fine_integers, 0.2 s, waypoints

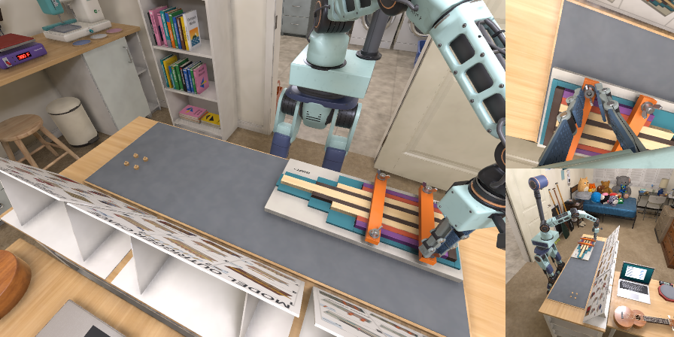R 539 400 95, 0 0 -100, 54 -84 0, 23. Base. Camera 949 152 610, -64 -31 -71, -42 91 -1
53925,39989,9533,30120,8887,29,2284,0,0,0

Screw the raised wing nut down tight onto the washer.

53926,39990,10232,30118,8892,29,3100,-6,11,3
